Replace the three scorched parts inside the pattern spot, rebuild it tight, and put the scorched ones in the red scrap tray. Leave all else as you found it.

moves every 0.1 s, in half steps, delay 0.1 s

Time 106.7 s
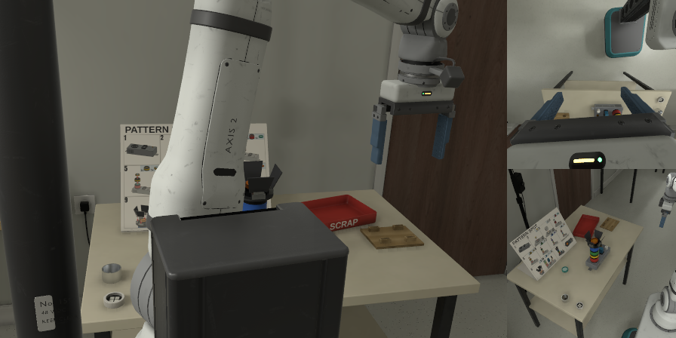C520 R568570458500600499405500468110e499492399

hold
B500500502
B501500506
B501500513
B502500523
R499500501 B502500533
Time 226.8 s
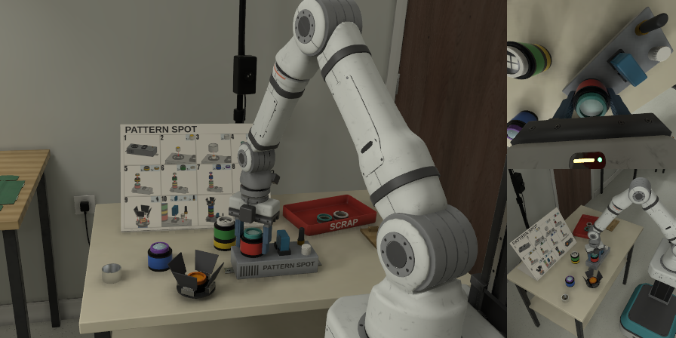C520 R506653529500600500596500474058e533518483

R499496501500390500500
R499494501500412500500
R500494500501454501500
hold
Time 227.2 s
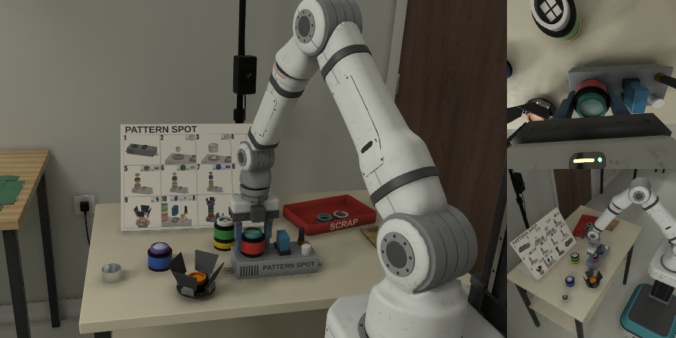C520 R506652529500600500595500531058e534517482

hold
R500498500
hold
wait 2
R500474500
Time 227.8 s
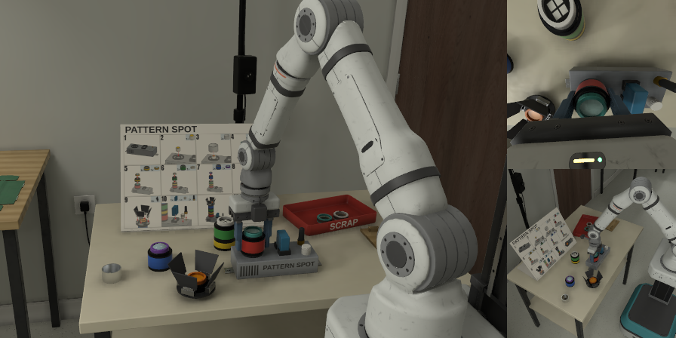C520 R506652529500600500595500531058e534517482

R500450500500506500500
R494436500500534500500
R486442503499568499500
R470458508499594499500
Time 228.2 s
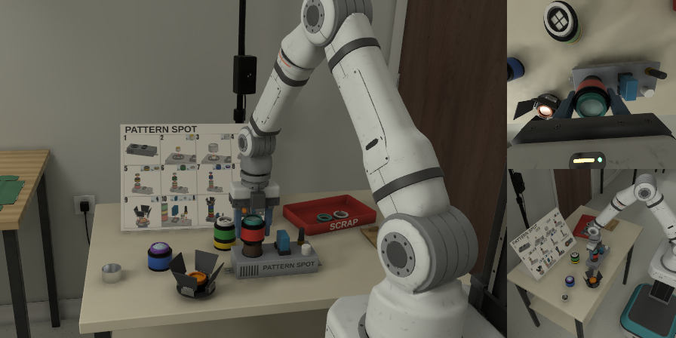C520 R505641529500600500600500508058e536512477

R458476510500610500500
R449494513500616500500
R445508514499618501500
R442520514499618501500
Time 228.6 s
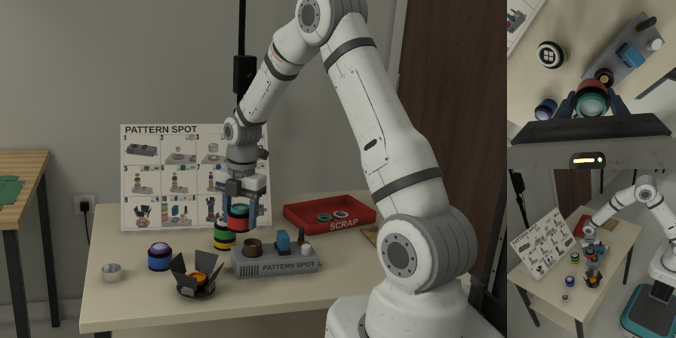C520 R495639531500600500576500435058e532514477

R442526514500618500500
R442532514500618500500
R442538514500618500500
R447546513500618500500
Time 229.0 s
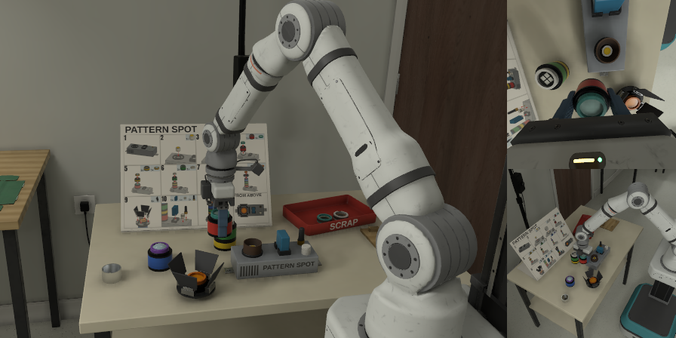C520 R484645534500600500502500400058e524522481

R452554513501616501500
R461560510500610503500
R473562508500598503500
R486556503500566500500
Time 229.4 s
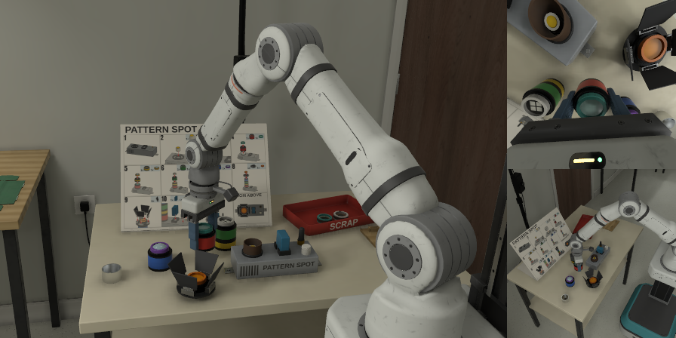C520 R475658536500600500432500427058e517532486

R496546502500530500500
R500530500
R500518500
R500508500
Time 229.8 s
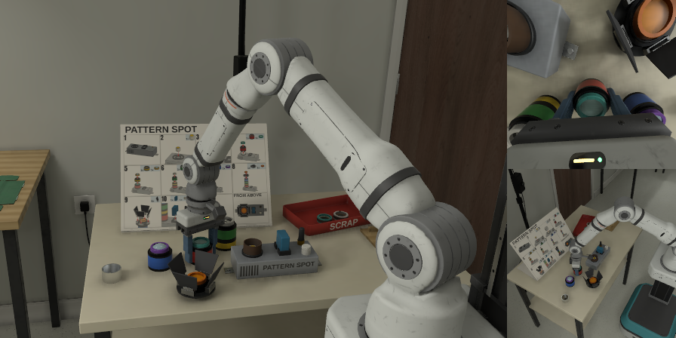C520 R475665537500600500423500436058e514537489

hold
hold
R500502500500500500510
R500502500500500500508
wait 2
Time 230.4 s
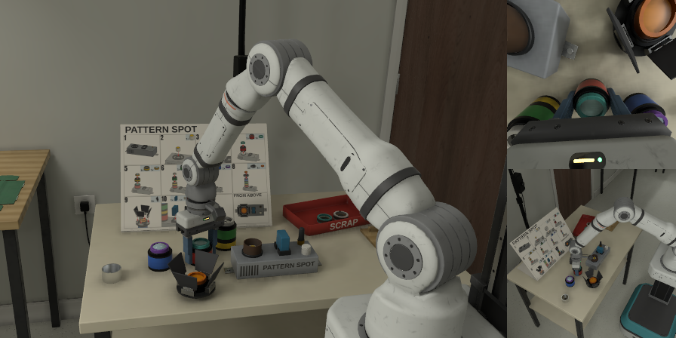C520 R475665537500600500423500436065e514537489

hold
hold
R500486500
R500460500
R501436499500508500500
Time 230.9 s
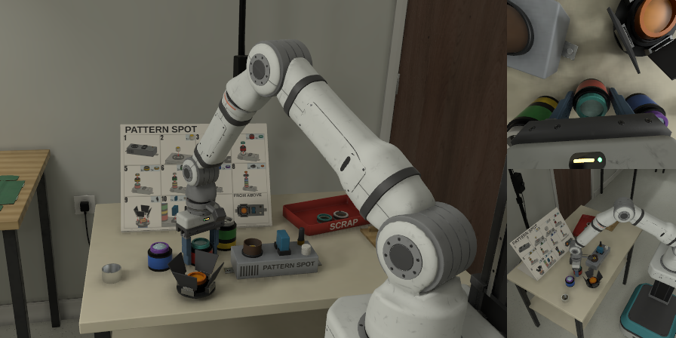C520 R475664537500600500423500436066e515535488

R503426497500520500500
R508432497500546500500
R521446495499580501500
R532460492499604501500
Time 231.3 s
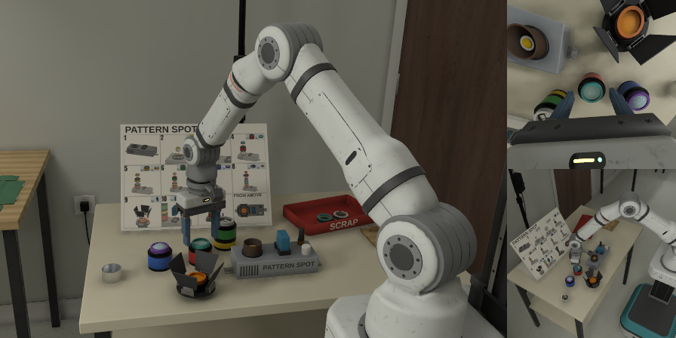C520 R476650536500600500411500455066e520526483

R541468492500614500500
R546472489499616499500
R548476487499616499500
R548482487500614500500
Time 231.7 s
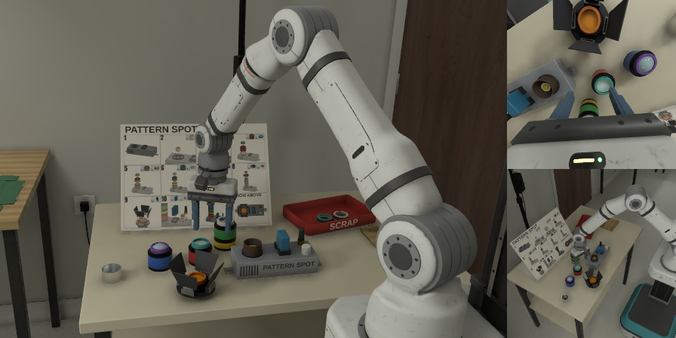C520 R484643534500600500406500533066e526520480

R549486489500614500500
R551488487499614501500
R551490487499616501500
R548496487500616500500
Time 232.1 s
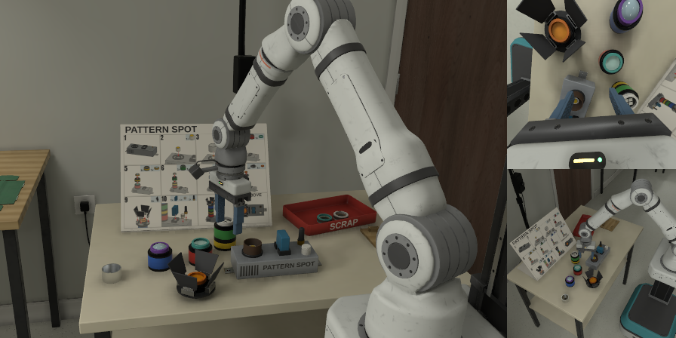C520 R495640532499600500459500591066e532514478

R544502489500614500500
R542510490499614499500
R538516492499614499500
R528530494500598500500
